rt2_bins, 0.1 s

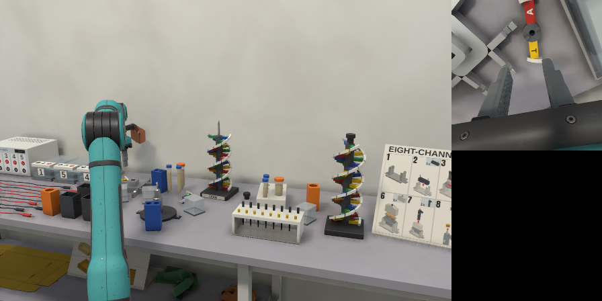R 632 605 95, 5 0 -100, 5 100 0, 37. Base. Camera -493 -777 590, 78 57 -25, 58 -81 -1

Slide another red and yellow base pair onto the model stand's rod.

0 129 128 124 127 130 125 170 128 128 128
